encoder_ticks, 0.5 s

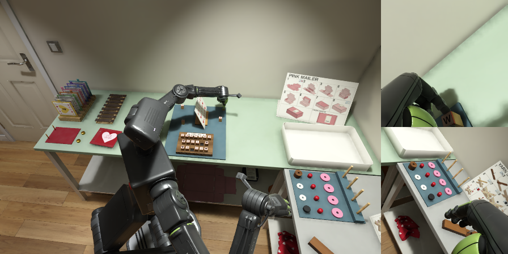R joints 33 84 8 125 88 -97 34, 361 -374 291, 0 0 -100, 100 0 0, 96, tips 15 -12 123, 21 106 124, 4 106 125, -13 107 122, -28 104 102. L joints 90 34 -114 43 71 -61 78, 668 448 46, 0 0 -100, -55 -84 0, 7, tips 15 -31 124, 16 -60 125, 6 -44 68, -10 -40 61, -21 -40 55. Torso joints 345. Base. Camera -21 -593 1107, 26 64 -72, 92 -40 -2
2425,3005,2139,3467,3044,947,2435,96,15,-12,123,21,106,124,4,106,125,-13,107,122,-28,104,102,3077,2433,746,2533,2855,1351,2933,7,15,-31,124,16,-60,125,6,-44,68,-10,-40,61,-21,-40,55,345,0,0,2048

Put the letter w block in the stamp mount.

2424,3004,2140,3467,3043,946,2435,96,15,-12,123,21,106,124,4,106,125,-13,107,122,-28,104,102,3214,2550,710,2868,2815,1226,3098,0,17,-46,120,18,-47,120,6,-44,63,-10,-41,57,-21,-41,51,345,0,0,2048
